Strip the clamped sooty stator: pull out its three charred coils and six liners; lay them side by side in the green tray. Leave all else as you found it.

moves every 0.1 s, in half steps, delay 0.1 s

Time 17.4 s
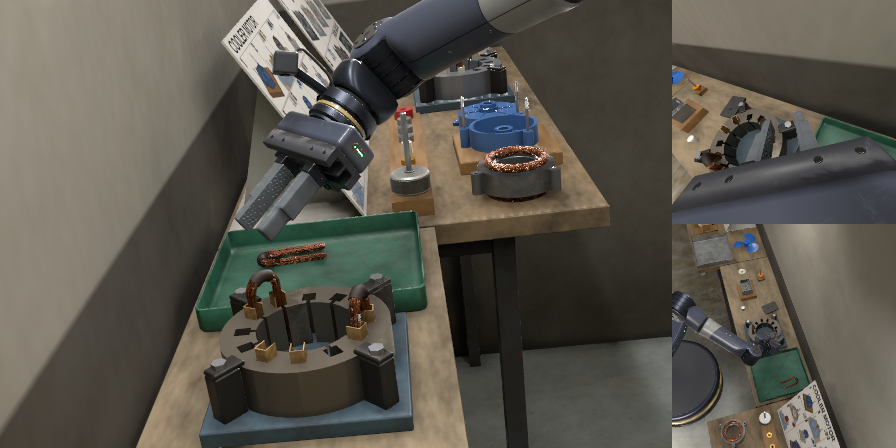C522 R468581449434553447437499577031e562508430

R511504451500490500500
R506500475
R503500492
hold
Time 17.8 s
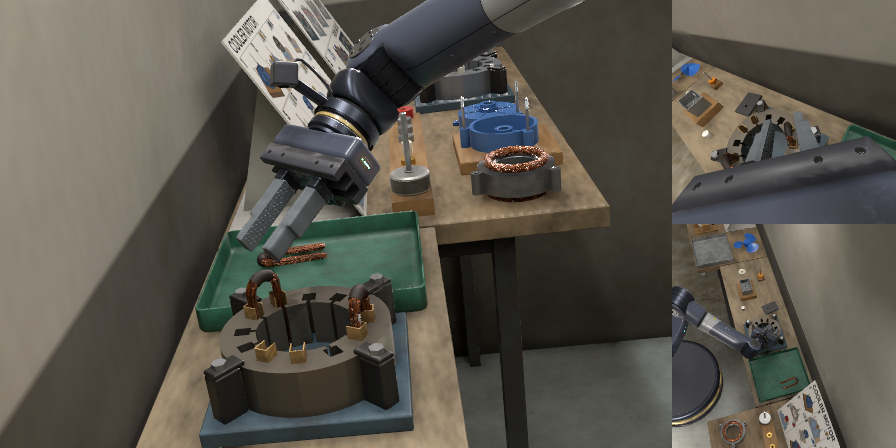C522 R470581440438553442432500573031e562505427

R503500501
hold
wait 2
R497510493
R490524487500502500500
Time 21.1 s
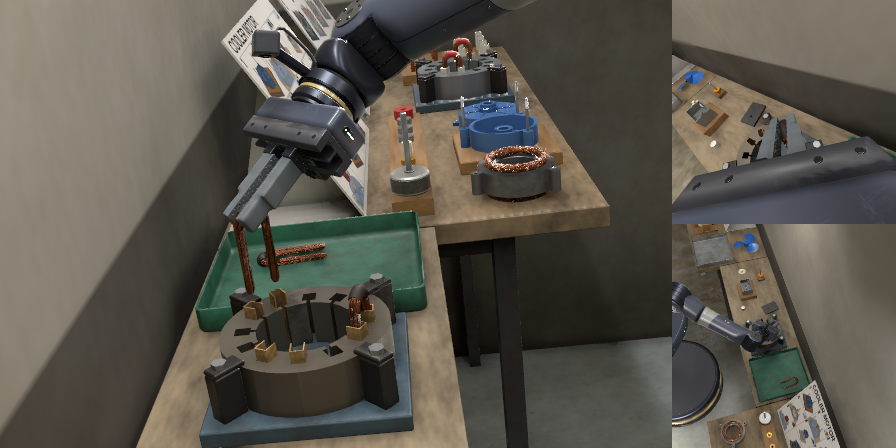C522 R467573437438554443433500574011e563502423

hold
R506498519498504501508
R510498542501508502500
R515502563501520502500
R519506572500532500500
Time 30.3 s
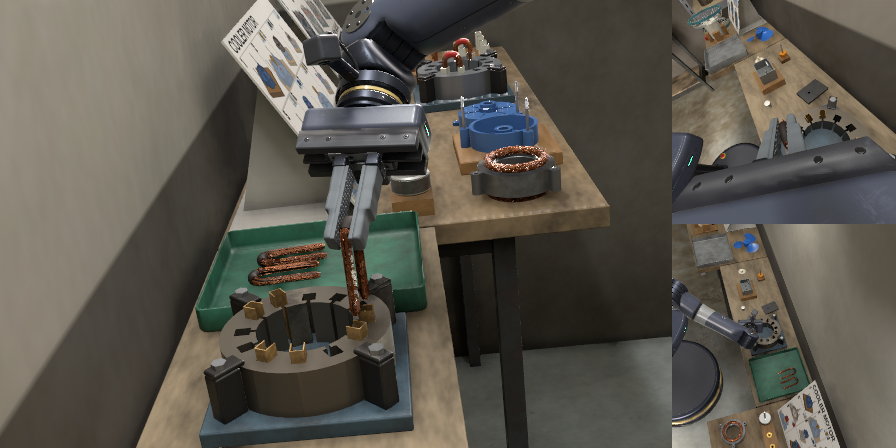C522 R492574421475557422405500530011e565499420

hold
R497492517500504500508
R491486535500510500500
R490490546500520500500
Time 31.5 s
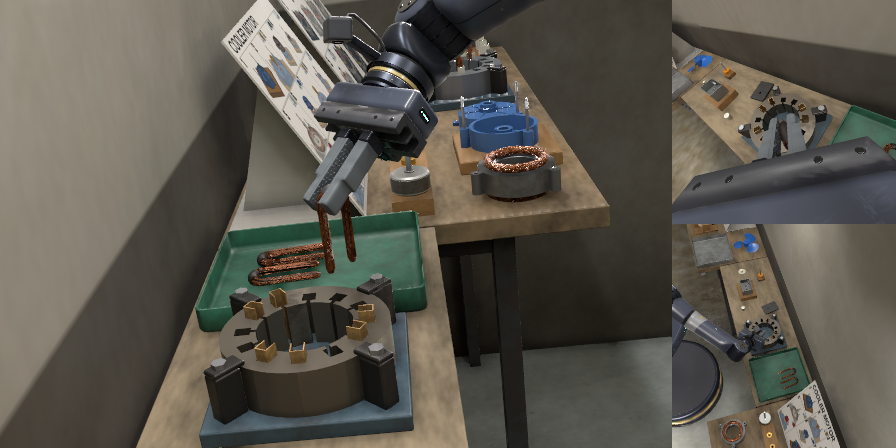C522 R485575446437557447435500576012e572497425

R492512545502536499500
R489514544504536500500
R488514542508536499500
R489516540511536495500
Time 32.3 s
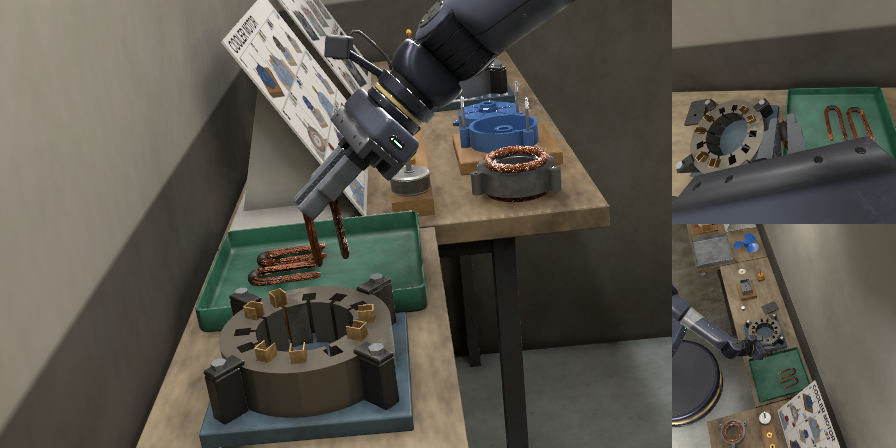C522 R479583464424565492482491598012e573494421

R486528533512532488500
R482536528510526489500
R478544525511520491500
R480540518506512495500
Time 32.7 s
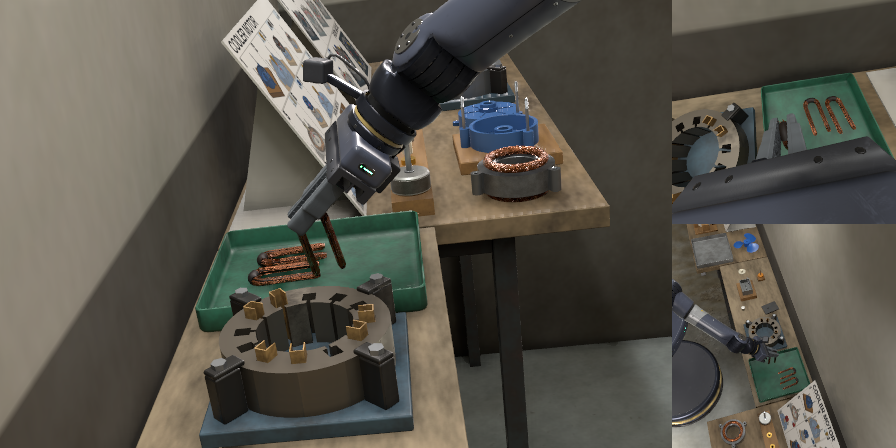C522 R475591470431571512501484599012e568497420

R481528511
R470518507
R456512504
R447518504502500499508
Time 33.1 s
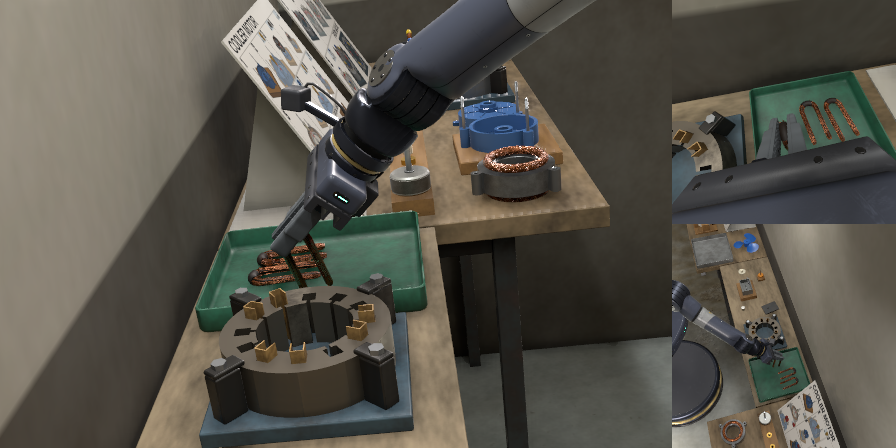C522 R468595472431571514503483599012e562502422

R448530506
R453542508
R460542509
R470540507
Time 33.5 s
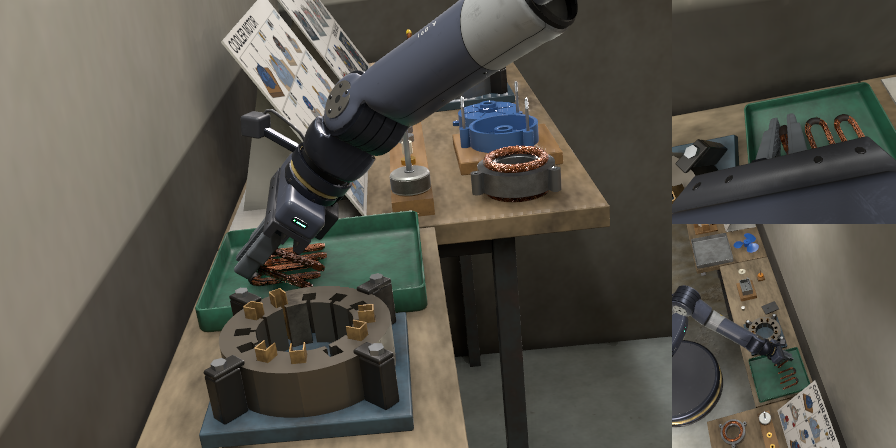C522 R458602474432572515503482598012e556509424

R482534504498500501514
R497520497496500502507
R509504491494500501525
R516496482483500501500
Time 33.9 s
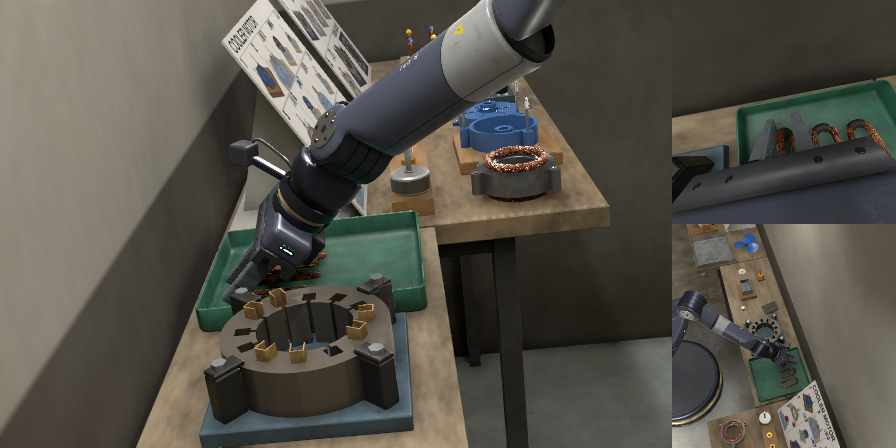C522 R456609473432572513503485599026e551515427

R517496475474500501500
R512498482480500500500
R505498491492500501500
R502498499498500501500
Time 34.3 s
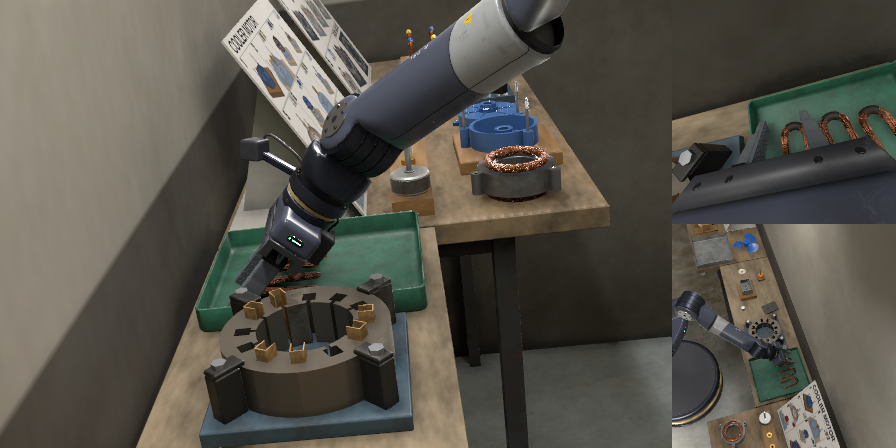C522 R457608470431573503503498600046e553514427

hold
hold
R504484498
R505468496501498502497
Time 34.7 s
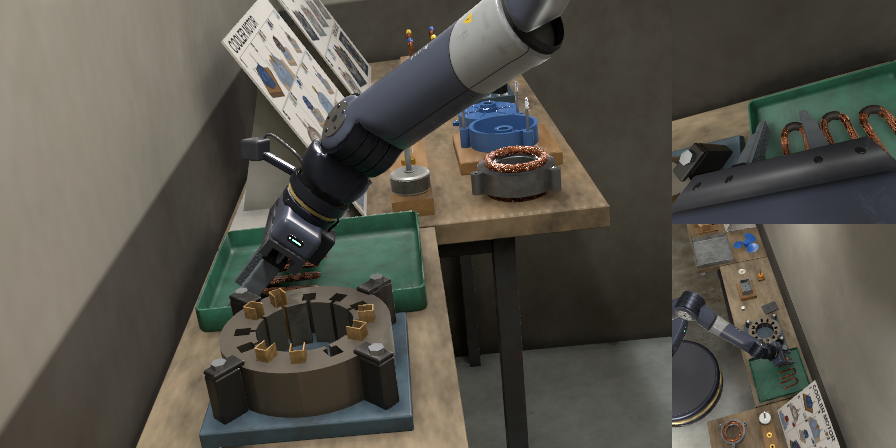C522 R458608470431573503503498600046e553514428

R507448490499492507500
R510438487499486512500
R512436484497482519497
R516444477496478521500
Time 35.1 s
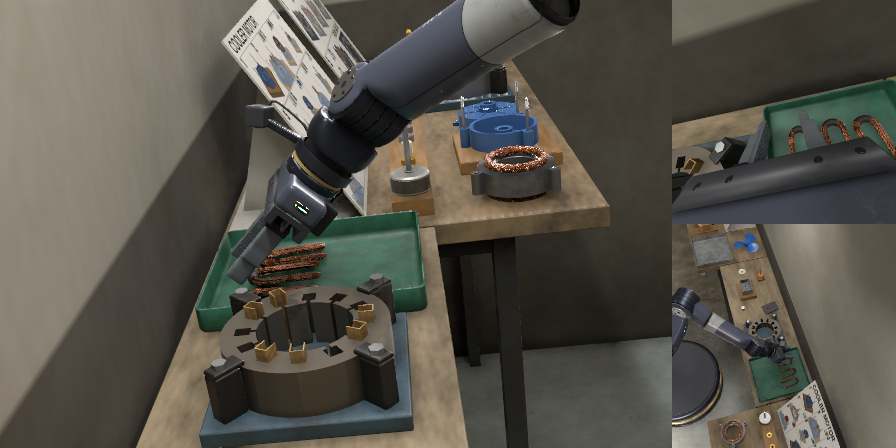C522 R459595467425567496494499600040e558507426

R520452471495476524497
R526460460495474522500
R533470446496470515497
R539482435497468508500
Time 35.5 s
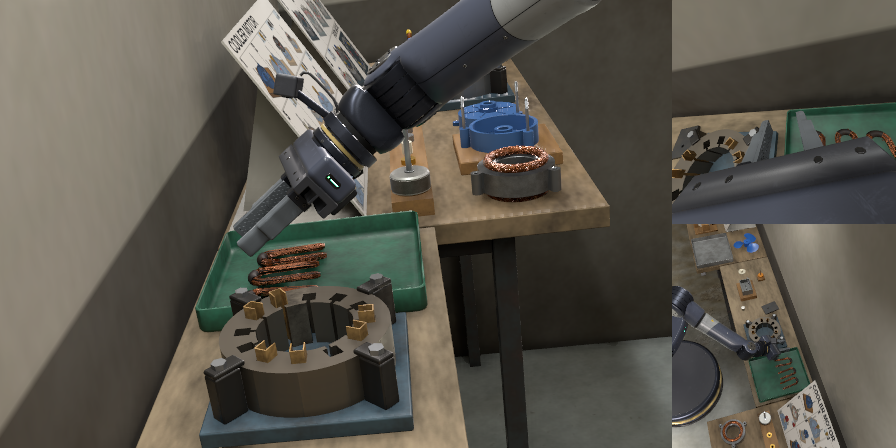C522 R464587459419555479475500597034e563503426

R542492428499468503497
R541500431500470500500
R534502443500478500497
R523504459500488500500
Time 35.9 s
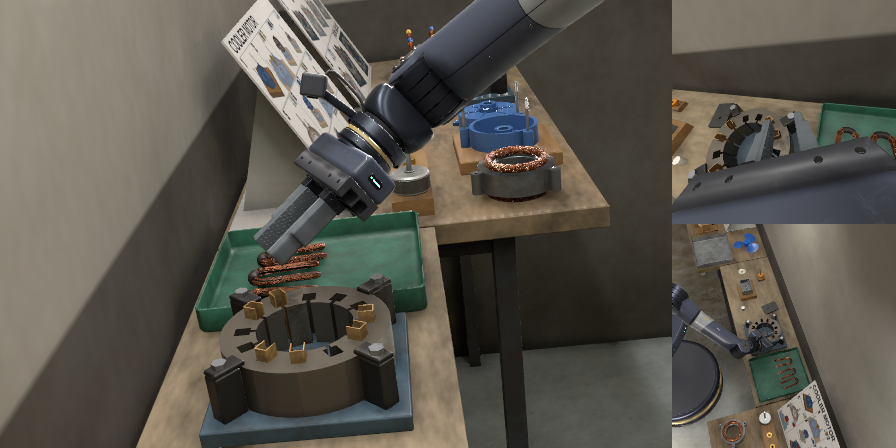C522 R472586445424553463456500590028e566500424

R513502479500496500497
hold
R502500499
hold
hold
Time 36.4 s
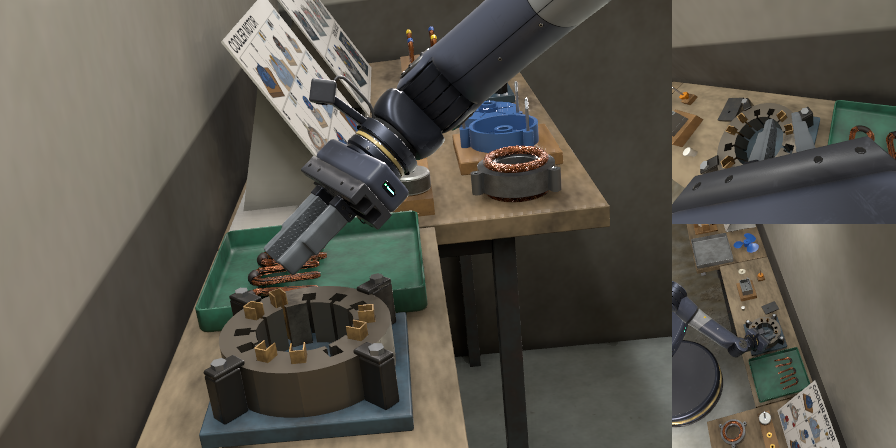C522 R474587443424553462455500589025e567499423

R497510497
R491522495
R490530493
R493528494
R497520497
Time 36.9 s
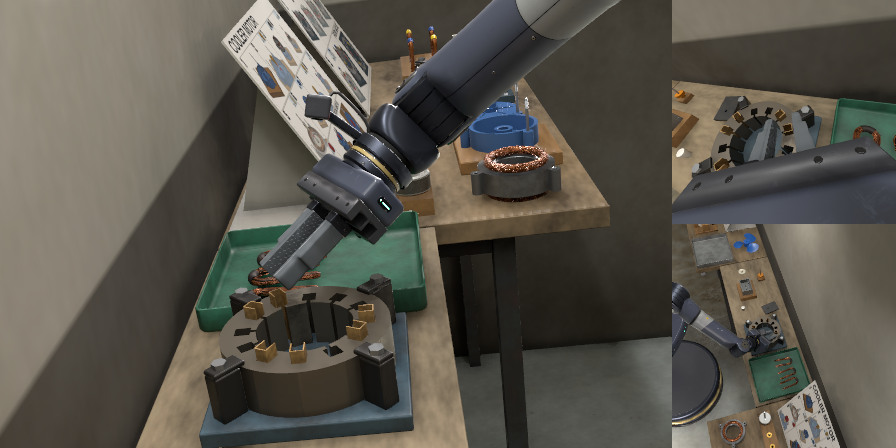C522 R472592441424553462454500589025e563502424

R499512498
hold
R502502499
hold
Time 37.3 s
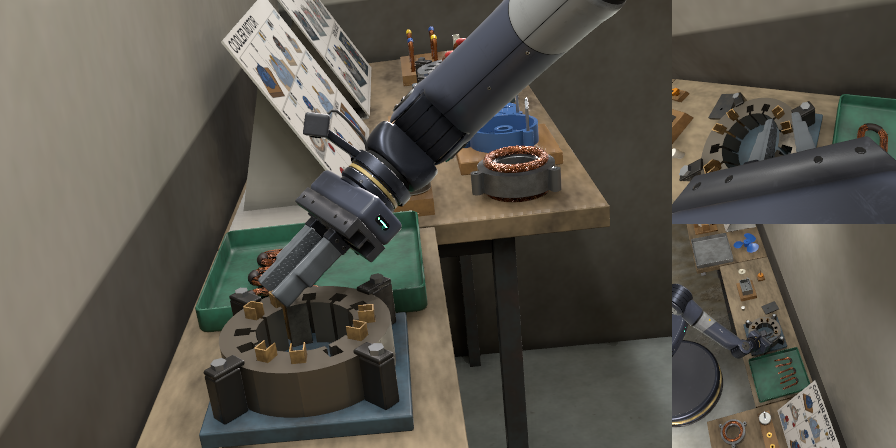C522 R471594441424553462455500589025e563503425

R502498499500500500475
hold
R502498499
hold
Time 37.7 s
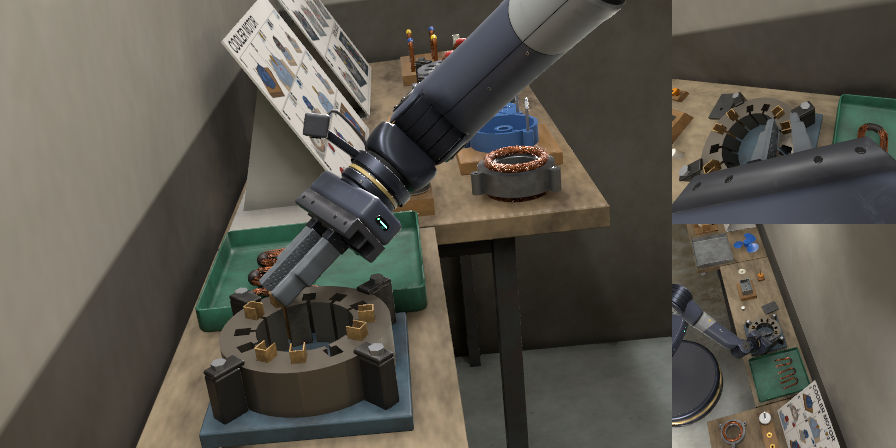C522 R471594441424553462455500589014e562503425

hold
hold
R504496498
R504492498
R504486498
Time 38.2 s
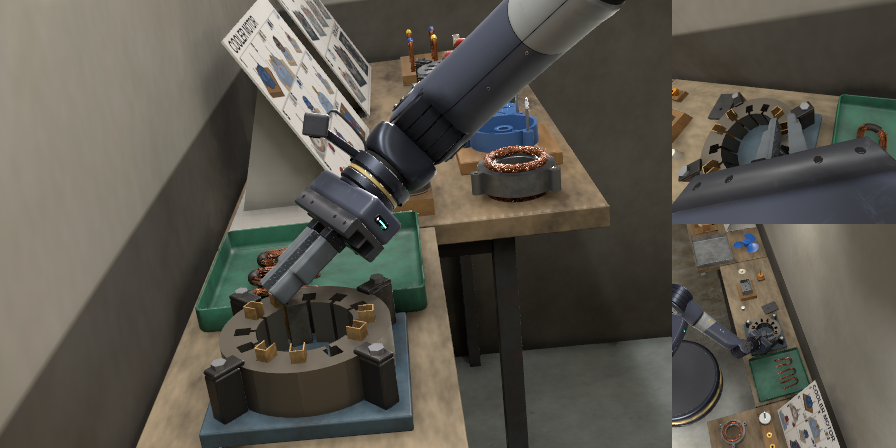C522 R471594441424553462455500589013e563503425

R502482499
R502472499
R502458499
R504450498
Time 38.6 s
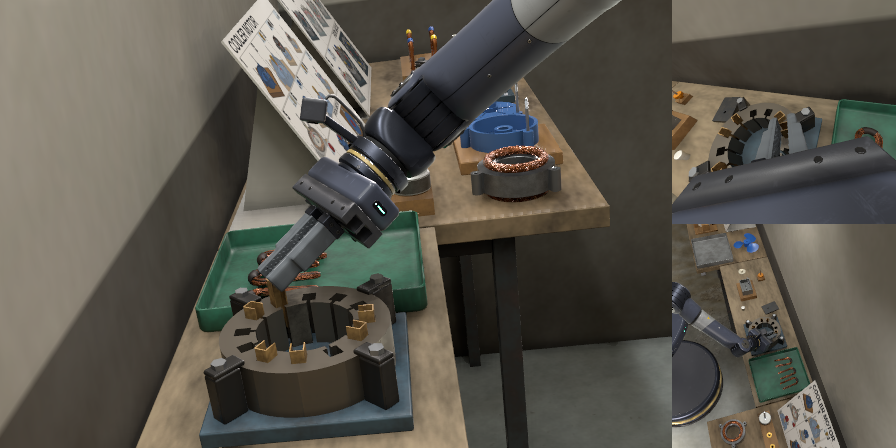C522 R471588441425553462454500589013e565500423

R504446498
R502450499
R502458499
R502474499
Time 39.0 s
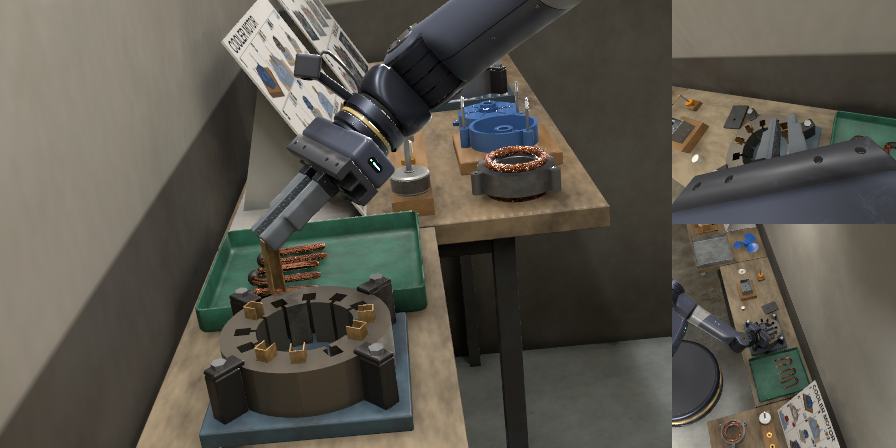C522 R471578441425553462454500589013e569496420

hold
hold
hold
R511498519500502500508
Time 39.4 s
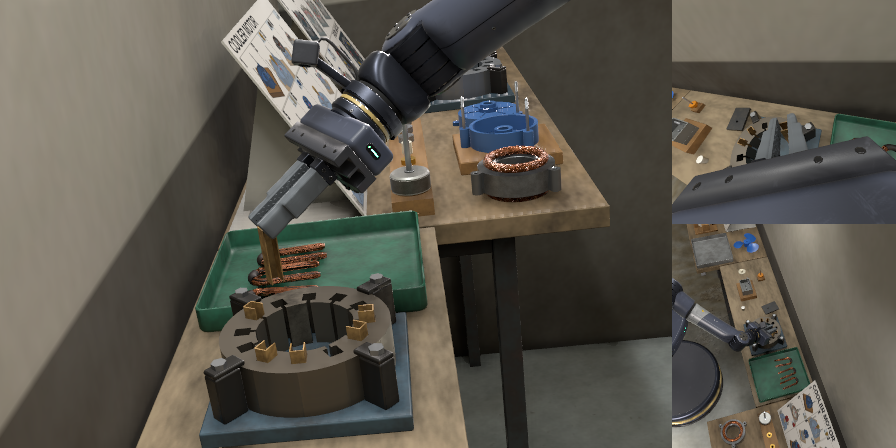C522 R471577441425553461454500589013e569496419

R521498541500504500500
R535502568500512500500
R544506588500520500500
R550510598500524500500
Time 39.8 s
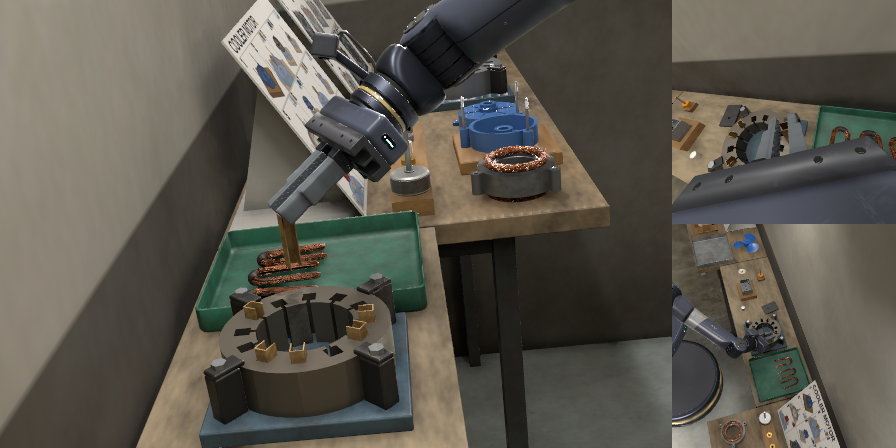C522 R478577455422553468462500593014e572496424

R554516601500526500500
R554518601500528500500
R551520600501530497500
R549526599503528488500
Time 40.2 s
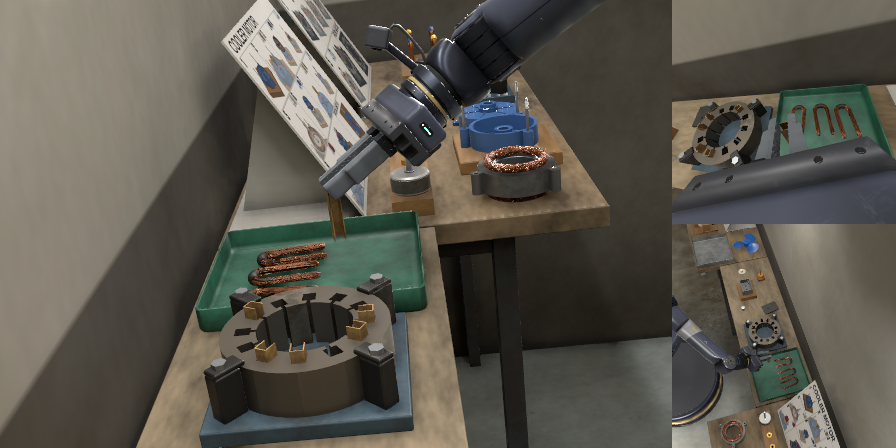C522 R487581474417553482479500598014e576497430

R544532599504528479500
R536540596502526475500
R528550588501522478500
R516554565502514484500
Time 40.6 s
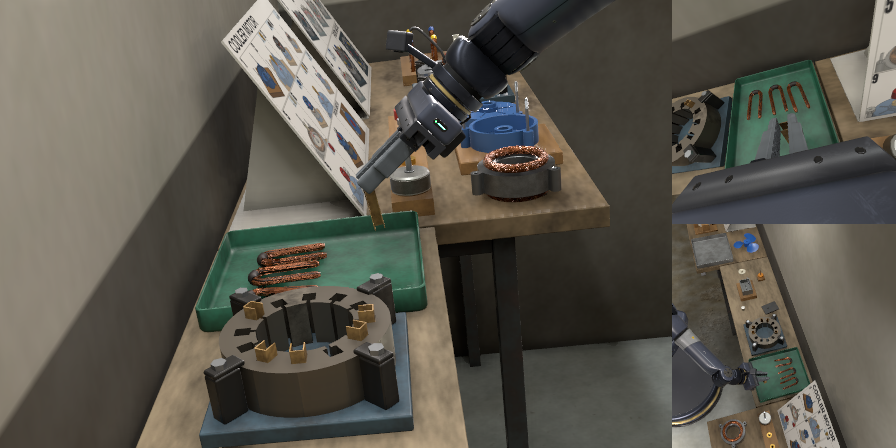C522 R497591497426567499500501600014e578503438

R500550539
R480536518501502497500
R461524506
R454530501502500499508
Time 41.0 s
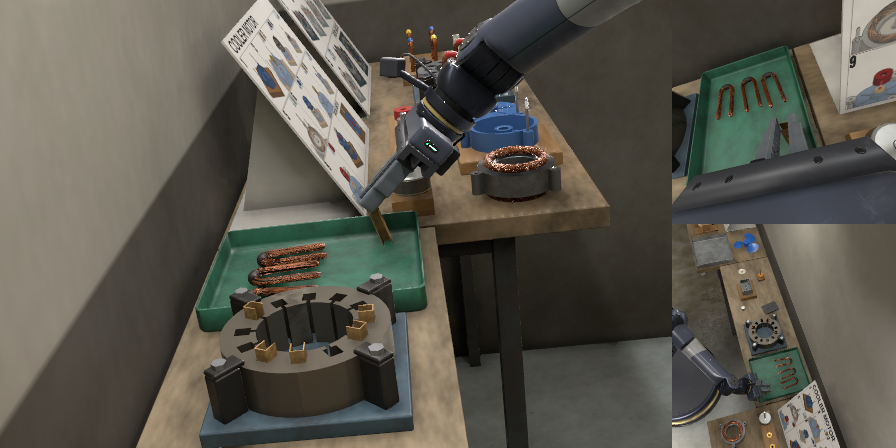C522 R493599503428569502503500600014e574510443

R453544499
R465550500500500500500
R479542498500500500515
R492522497500500500505
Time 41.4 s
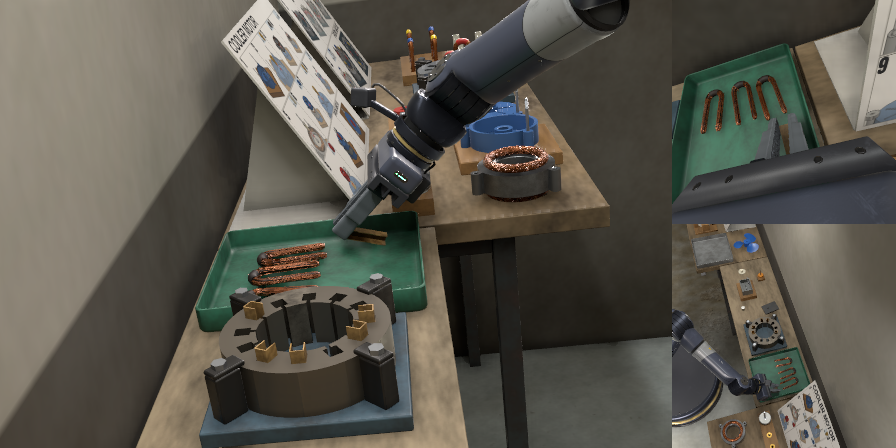C522 R485608503428570502503500600023e568518446

R497504497
hold
hold
R502498499
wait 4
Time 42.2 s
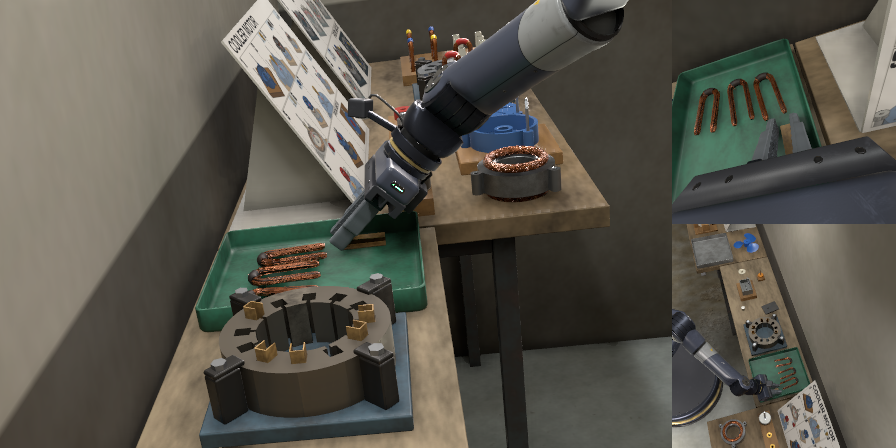C522 R485609503428570502503500600019e567518446

hold
R501498497
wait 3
R502478495
R499456487501502502500
R494432472503508503500
R490424452503518503500
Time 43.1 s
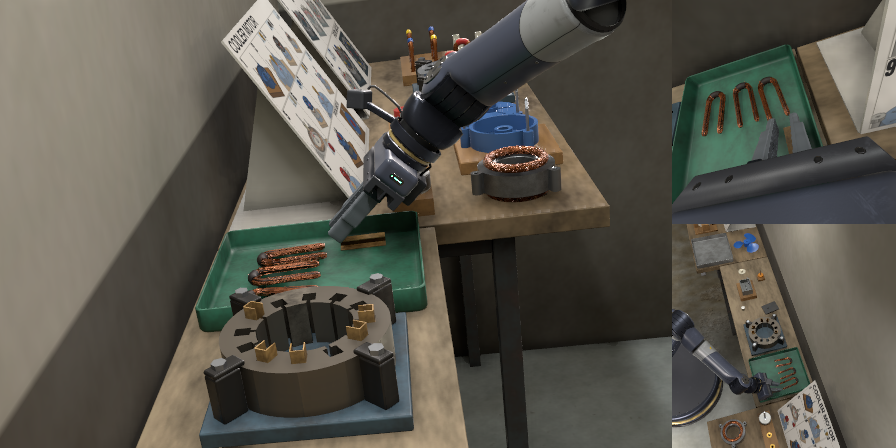C522 R484605502428569502503500600019e568515444

R484426430503526503500
R481440414503532503500
R477458405502534504500
R477472399501532506500
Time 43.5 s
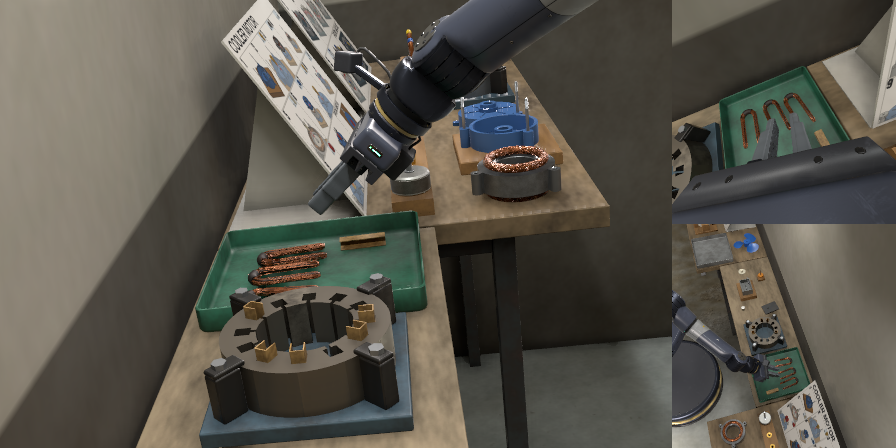C522 R481590488428568517521497598019e570500428

R475484395501528508500
R475490395504524509500
R478494407504520509500
R482496416502518510500
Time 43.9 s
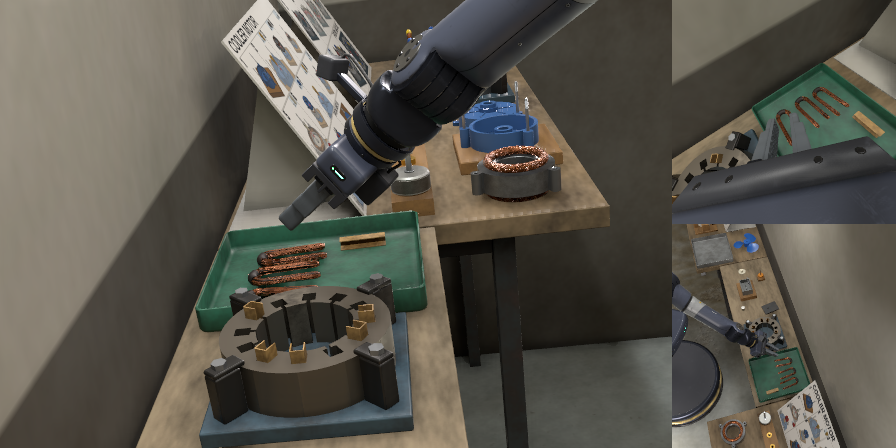C522 R474586464431563536544497590019e569491408

R481496419503516512500
R478498407505514515500
R478500407505510515500
R483502429
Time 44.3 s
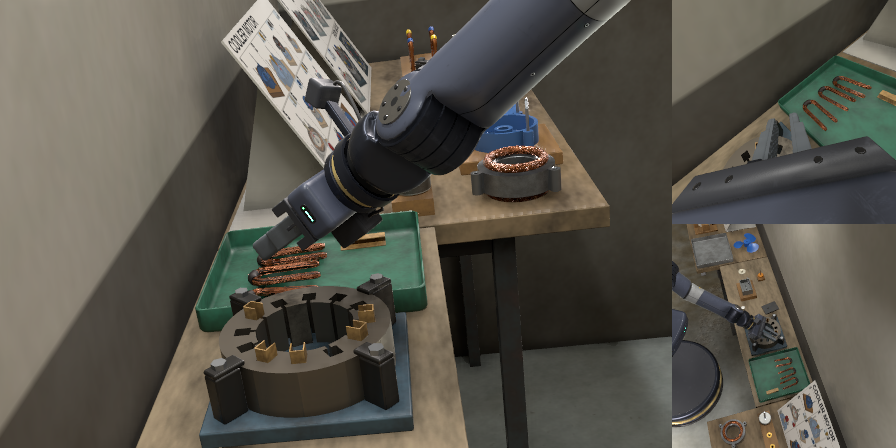C522 R470585444430555546554499584019e566491398

R490504454502498504500
hold
R500500496
hold
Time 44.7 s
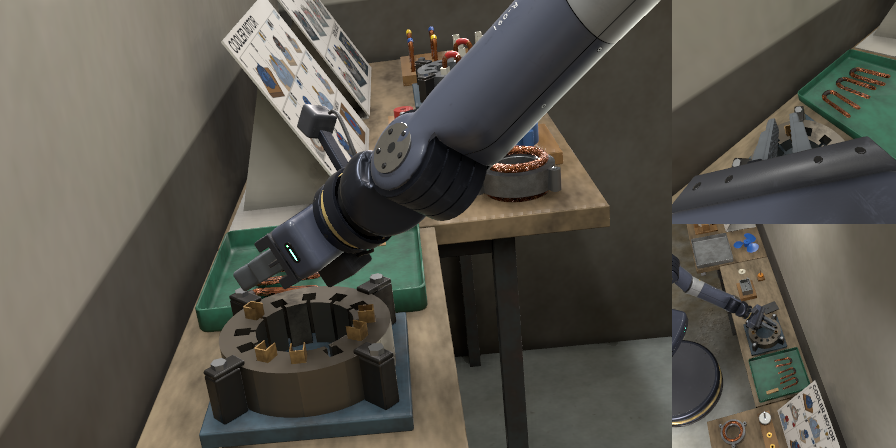C522 R468586436429553546554500584019e564491396

hold
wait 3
R503500503
hold
hold
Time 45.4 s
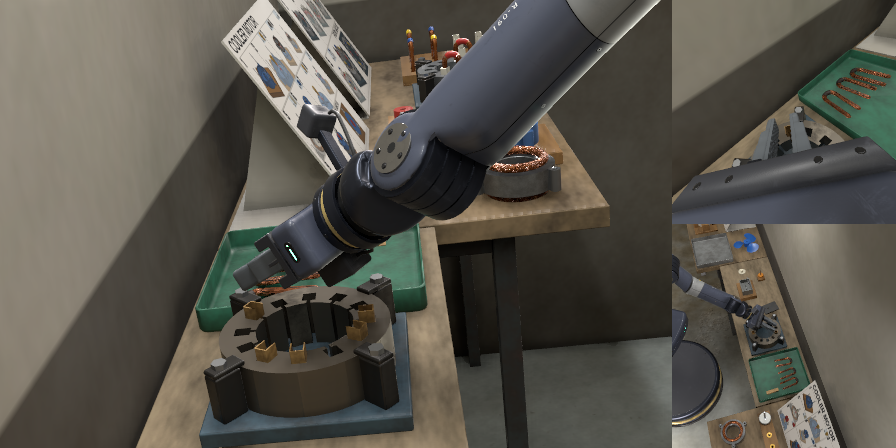C522 R468586436429553546554500584019e564491396

hold
R497510503
R493524508500498500500
R491532509
R494534507
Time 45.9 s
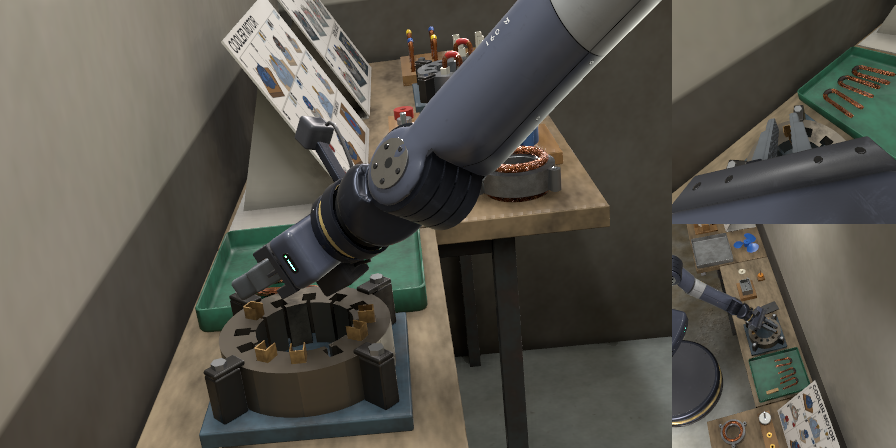C522 R466591438428553545553500585019e561494397

R497526503
R499516503
hold
hold
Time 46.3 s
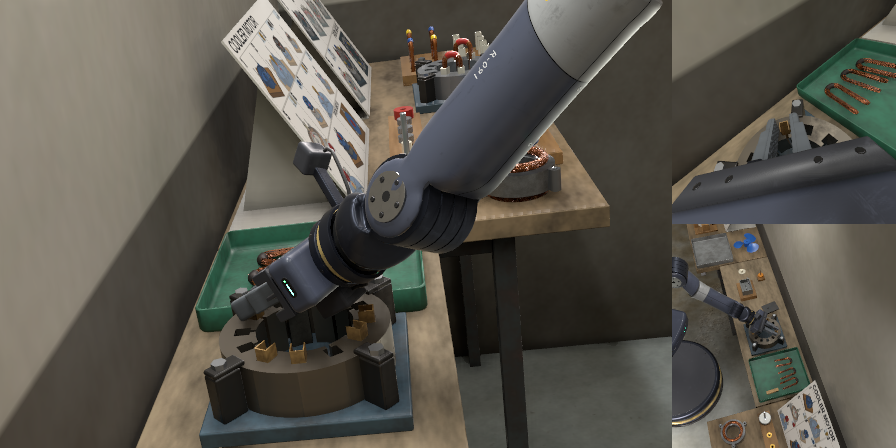C522 R466595438428553546553500585019e558496398

hold
R502498499498500501481
hold
R503498501500500500500
hold
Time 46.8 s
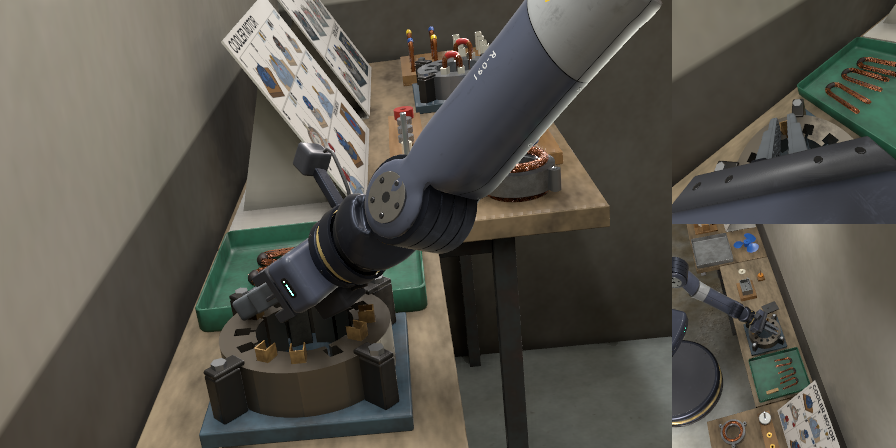C522 R466595438428553545553500585012e558496398

hold
R503494503
R503486503
R503480501
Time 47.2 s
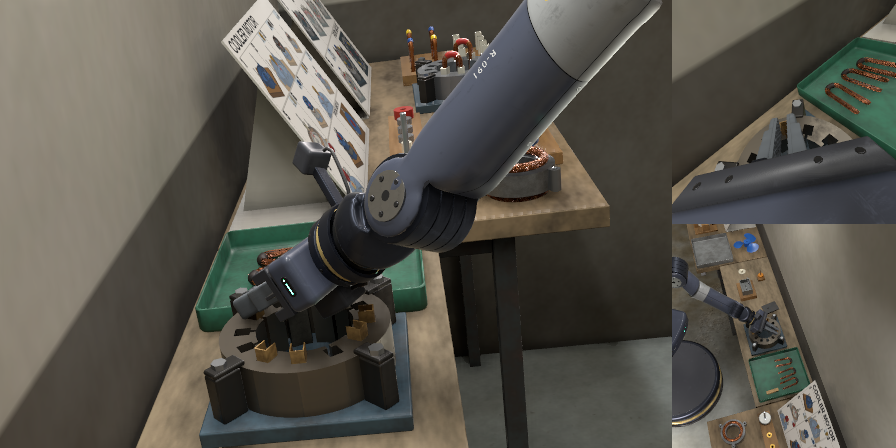C522 R466594438428553545553500585012e559495398

R503472501
R503460501
R504450500
R504446500
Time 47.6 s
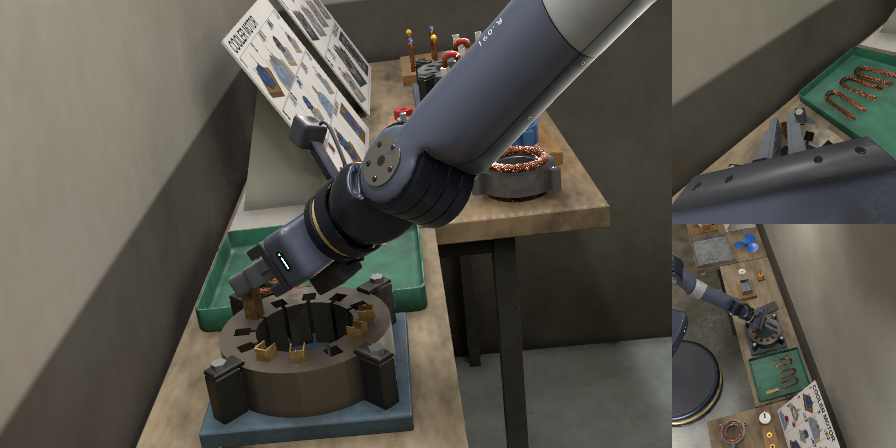C522 R466586438428553545553500585012e563492397

R503450503
R503462501
R502474499
R502488499
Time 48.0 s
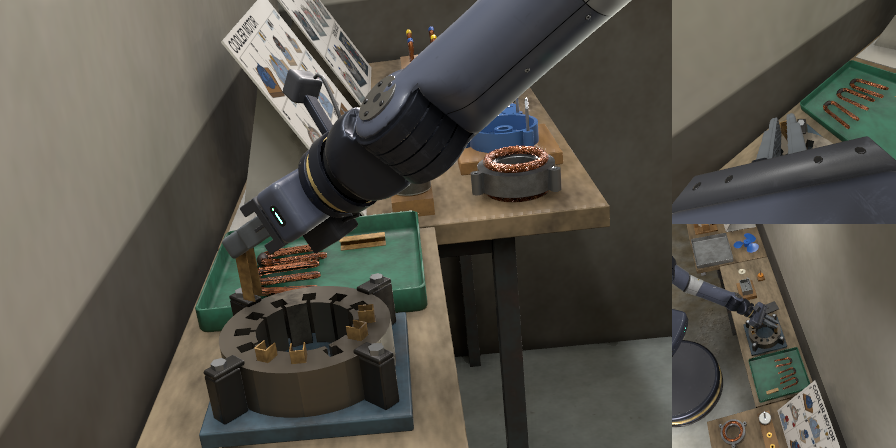C522 R466578438428553545553500585012e568489395

hold
hold
R512498517500502500508
R523496536499500498500
R534500557499494492500
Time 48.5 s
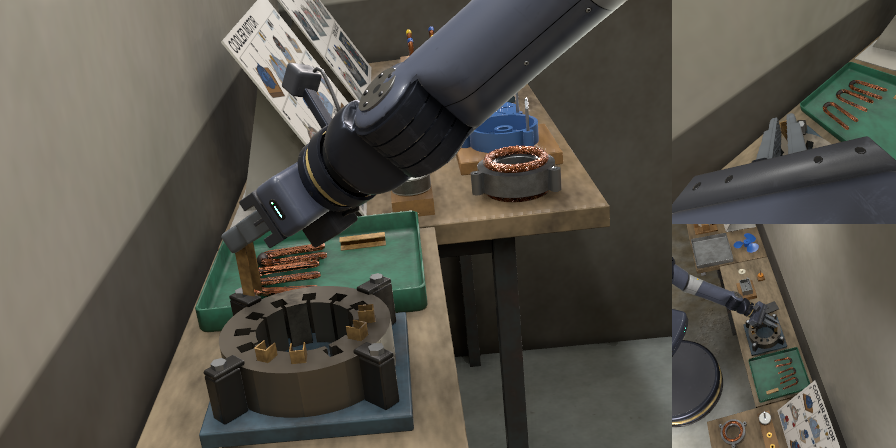C522 R467578440429553546554500584012e570488397

R546504574499486487500
R552510582498480486500
R555514585496478486500
R555516585497476488500
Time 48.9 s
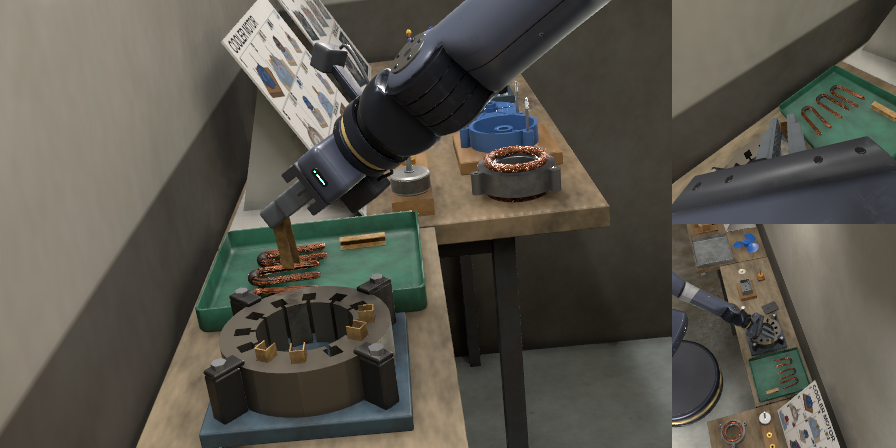C522 R475578454429559538546497589012e574487403

R555516583497474488500
R552518582496474491500
R553522584497474493500
R550528583498472495500
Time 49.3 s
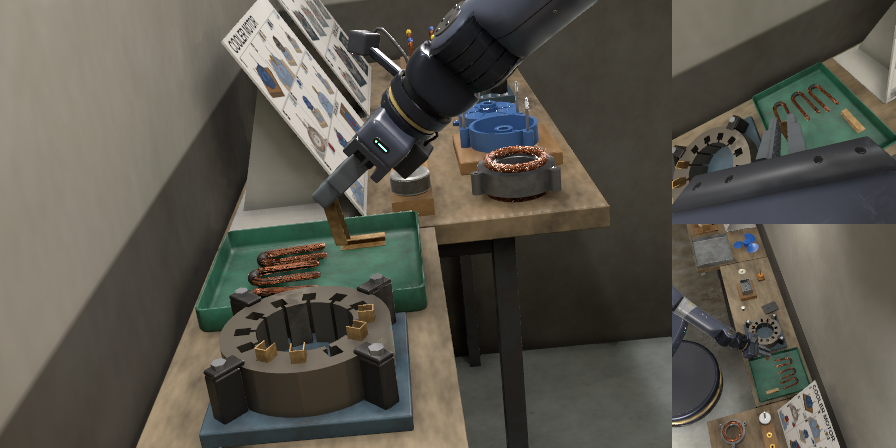C522 R488583474428566521525497597012e578491418

R544534579498472495500
R535546574496476495500
R524552564497480497500
R508548542
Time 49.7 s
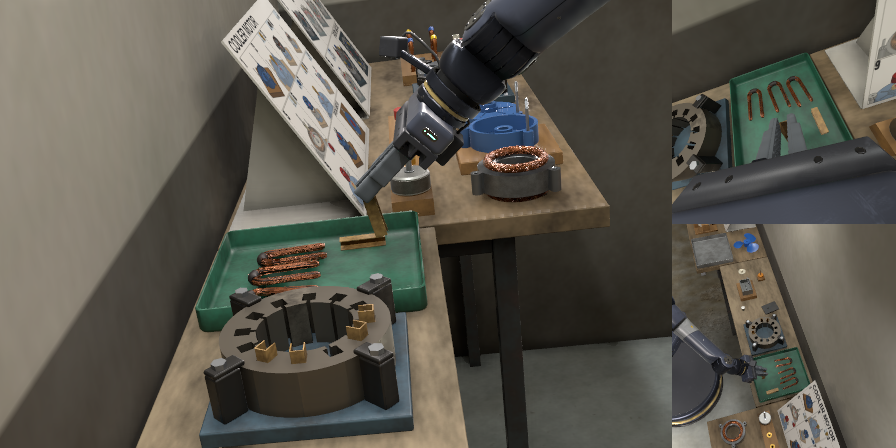C522 R496592491428569505506500600012e577500435

R495538522
R475526509500500500500
R460520503
R453530499500500500508
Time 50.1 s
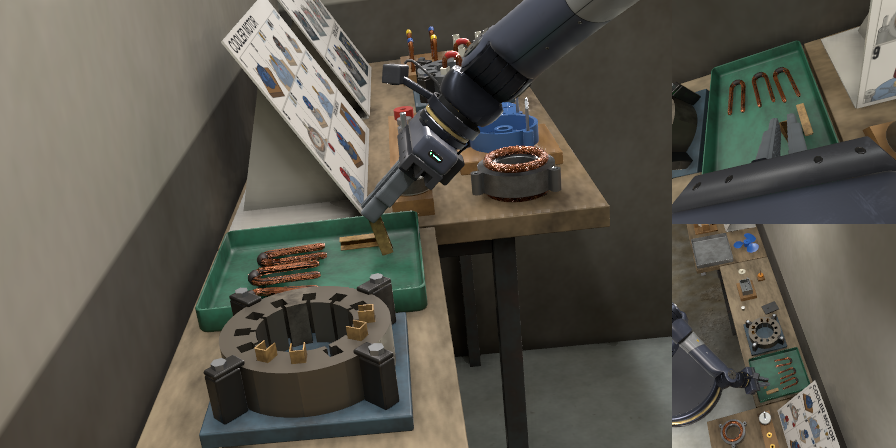C522 R494598496428569502503500600013e575505439

R456542500
R470544500
R482538499500500500514
R493520499500500500506
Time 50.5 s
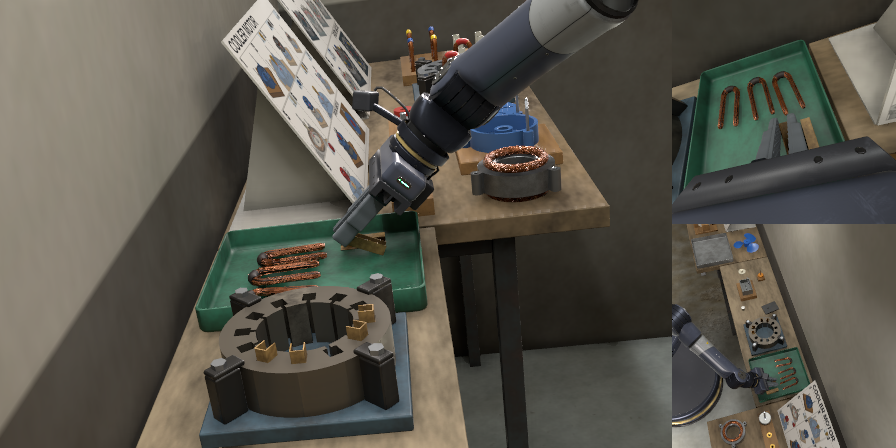C522 R485607496428569501502500600017e567514442

R499504498
hold
hold
hold
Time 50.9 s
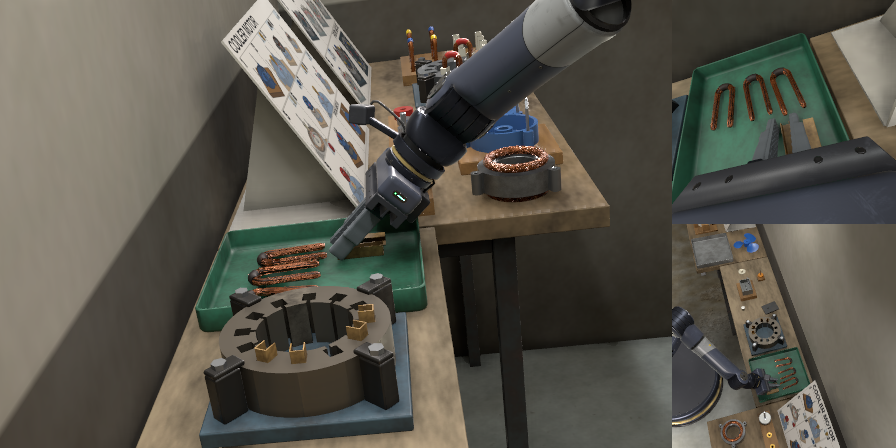C522 R484609496428569501502500600019e567514442

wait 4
R501498497
hold
R501498497
hold
hold
R502480495
R503460488500500500505
R504438470501494502500
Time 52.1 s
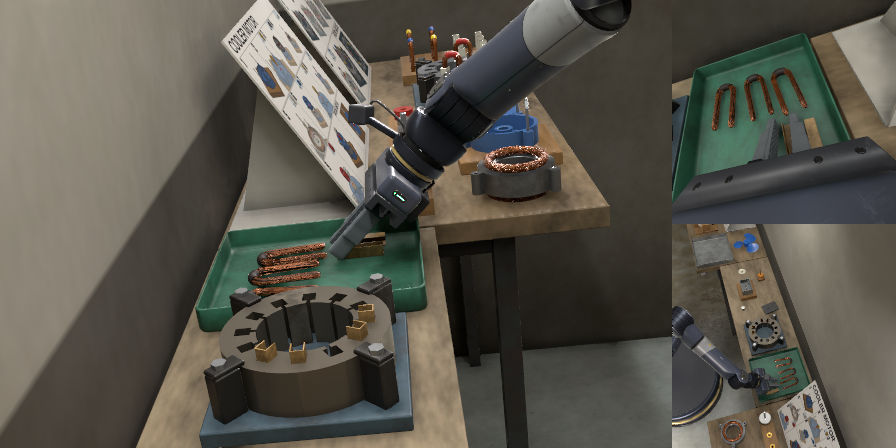C522 R484606495428569502502500600019e568511440

R505426452501486502500
R507432438501476506500
R510450430498468510500
R509466428497464512500
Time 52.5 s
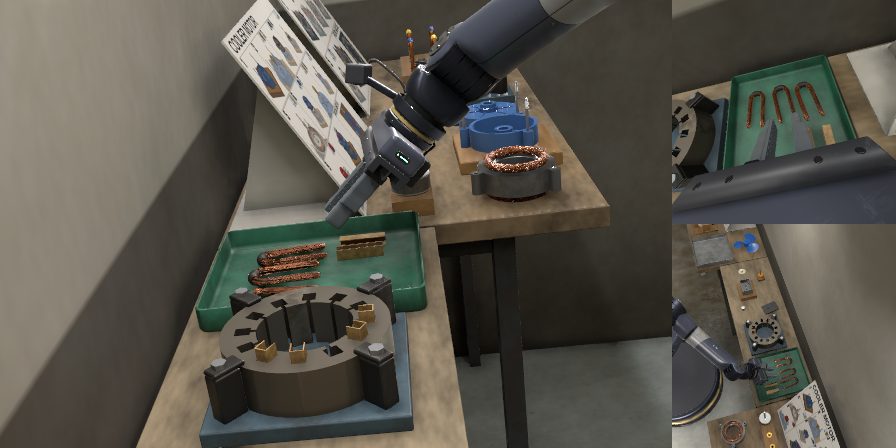C522 R486593484426567492490500599024e572503434

R510476423497464512500
R511482421496464511500
R510486419496462511500
R510492419497462508500
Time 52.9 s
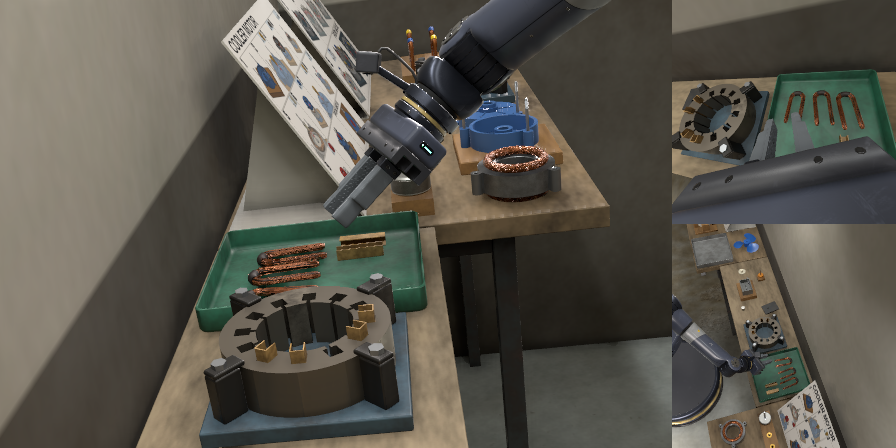C522 R487588468425560471464500593024e574500431

R510496419498462505500
R511496416497462503500
R510496414498460501500
R511496416500460500500
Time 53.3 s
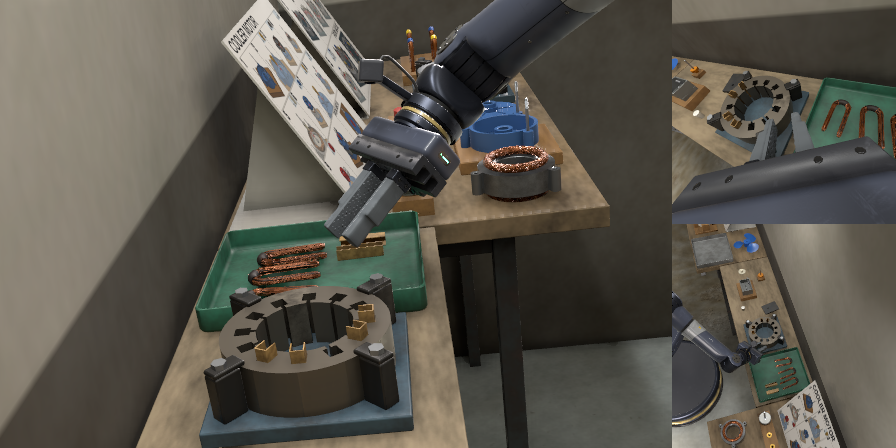C522 R489587450434557450439500579024e571500429

R511498416500462500500
R511500412499464498500
R511502412499466498500
R509502428500478500500
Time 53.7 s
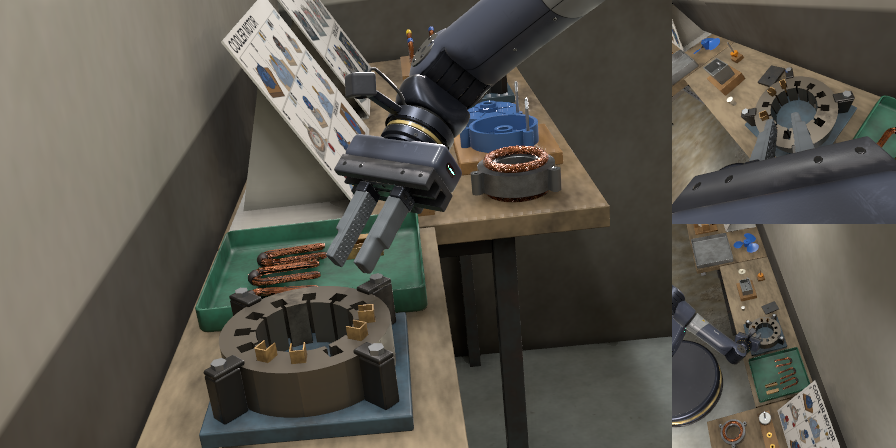C522 R491586434449557436422500562024e569499425

R508502450500490500500
R506500473
hold
R502500499
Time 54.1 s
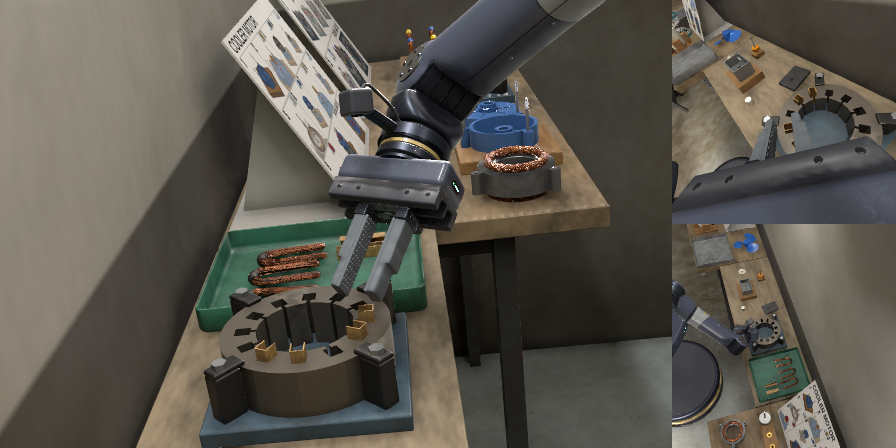C522 R492587422456557431415500553024e568497421

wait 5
R503500501
hold
hold
hold
R498510495
R496520491
